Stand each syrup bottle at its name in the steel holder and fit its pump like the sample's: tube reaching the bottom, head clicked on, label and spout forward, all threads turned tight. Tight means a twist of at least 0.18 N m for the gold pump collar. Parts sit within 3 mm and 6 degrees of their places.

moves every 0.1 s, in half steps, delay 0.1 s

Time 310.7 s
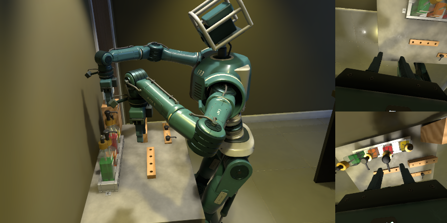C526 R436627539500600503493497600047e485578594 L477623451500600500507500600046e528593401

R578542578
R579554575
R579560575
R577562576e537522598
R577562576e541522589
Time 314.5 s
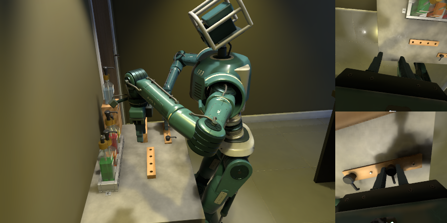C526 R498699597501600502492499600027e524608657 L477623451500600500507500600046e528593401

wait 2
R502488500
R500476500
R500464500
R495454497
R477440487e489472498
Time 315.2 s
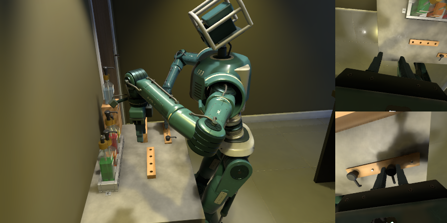C526 R498694597501600501492499600027e525607658 L477623451500600500507500600046e528593401

R458430474e468466486
R437428462
R421428453
R411430447
R409432446
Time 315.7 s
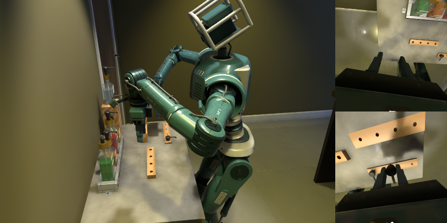C526 R484676589501600502493498600027e515599652 L477623451500600500507500600046e528593401

R409434448e441466443
R411434447
R411434447
R409434446
R409436446
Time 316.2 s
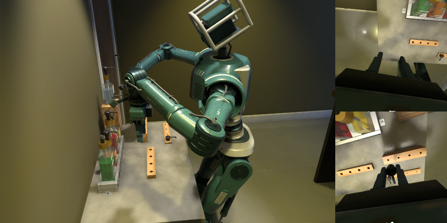C526 R459657575501600502493498600027e499591636 L477623451500600500507500600046e528593401

R411436447
R409438448
R413448449500502502500e467482403
R432480461e477492419
R451508474e486506442
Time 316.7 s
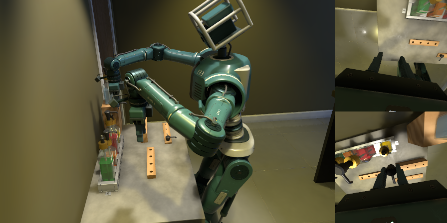C526 R434641561502600502493498600027e487585611 L477623451500600500507500600046e528593401

R473526487e491514469
R489528498
R498518502500500500500
hold
hold
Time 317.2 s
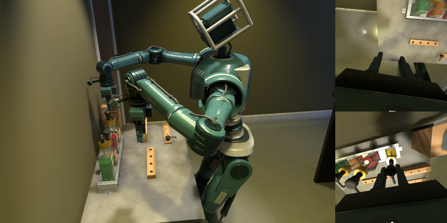C526 R427645557501600502493498600027e485588603 L477623451500600500507500600046e528593401

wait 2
R500502500
R500508500500502500500
R500512500
R500512502500502500500
R502510502
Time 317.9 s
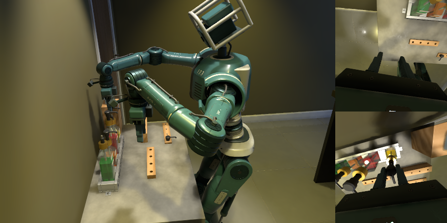C526 R427647557501600502495498600027e484589603 L477623451500600500507500600046e528593401

R502510500500502500500
R500510500
R500510500
R500512500
R500512500
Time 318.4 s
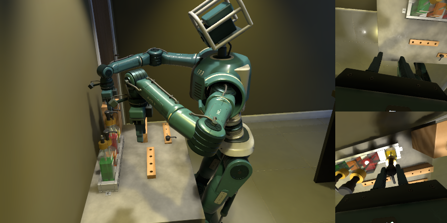C526 R427649557501600502496498600027e484590603 L477623451500600500507500600046e528593401

R500510500
R500514500
R500516500
R500518500
R500520500500500500500
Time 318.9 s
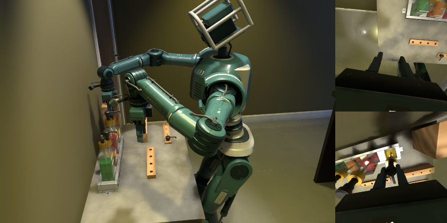C526 R427651557501600502496498600027e484591604 L477623451500600500507500600046e528593401

R500524500
R500528500
R500524500
hold
R500520500
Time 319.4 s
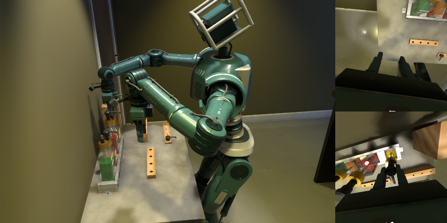C526 R427652557500600502496498600027e484592604 L478623451500600500507500600046e528593401

R500514500
R500510500
R500504500
R500502500
hold
hold
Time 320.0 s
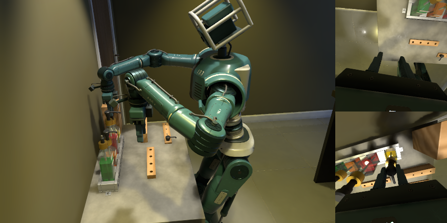C526 R427652557501600502496498600027e484592604 L477623451500600500507500600046e528593401

R500502500500500500514
hold
hold
hold
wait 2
R500484500 L503508514
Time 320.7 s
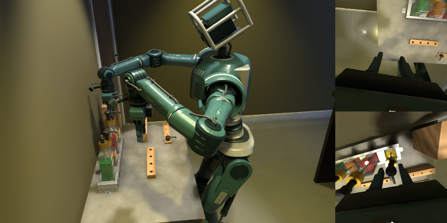C526 R427653557501600502496498600041e484592604 L477623451500600500507500600046e528593401

R500466500 L505516534
R503442503e505466503 L511528561
R511430512e509458514 L516540585500498500500
R535434538e519458553 L518548603500496500500
R558448563500502500500 L519552608
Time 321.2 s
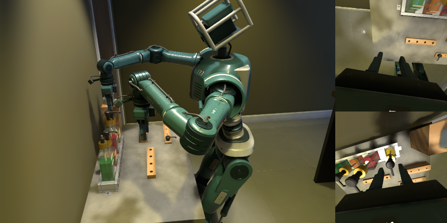C526 R428641558501600502496498600041e485586605 L479629464500600500507500600046e521593404

R573466583500504500500 L519552610502496500500
R580478589500506498500 L519552610502494500500e411500564
R585484590500506498500 L519552610500494500500
R585486590500506498500 L519550610500496500500
R585486592500506498500 L519552610502496500500
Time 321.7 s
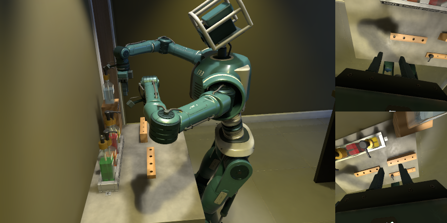C526 R448632579500600502500498600041e499580633 L485644494500600499502501600046e497593420

R585486592500506498500e585502584 L519552608502494500500
R585486590500504498500e594504578 L519552608502494500500
R585486590500504498500 L517550611500496502500
R585486590500506498500 L517552611500496502500
R583484591 L517552609502494500500
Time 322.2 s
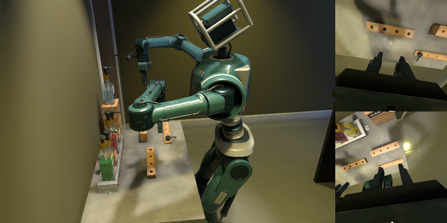C526 R474627606501600501505499600041e529584659 L492659527500600499498501600046e476602457

R572480581502502500500 L517552609502494500500
R559478565502502500500 L515552609500496502500
R541486547 L515556607500496502500e505530611
R524492528 L515562601
R511498512 L510568576502498502500
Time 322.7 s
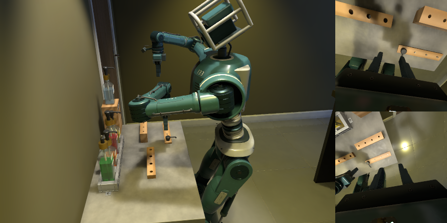C526 R489622623500600501507499600041e547589665 L497673554500600499494501600046e475610483

R503500503 L505568550
R500500500502500500500 L499554523
L497534507
L498516500
hold
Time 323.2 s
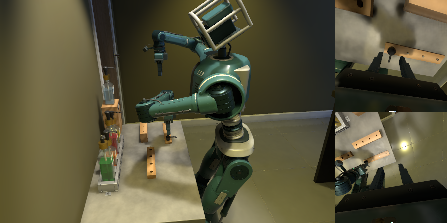C526 R491622624501600502508498600041e548590665 L499688566499600500493500600046e480619495

hold
hold
hold
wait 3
L498512500
L498526500
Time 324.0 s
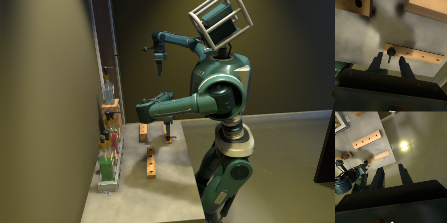C526 R491622624501600502507498600041e548590665 L499689566499600500493500600046e480619495

L500538500500498500500
L500542500
L500536500e508514507
L500524500e505506505
L498512500
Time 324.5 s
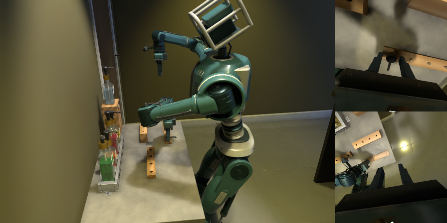C526 R491622624501600502508498600041e548590665 L499698566499600500492500600046e481624495

hold
L500500500
hold
L500500500500500500470
hold
hold
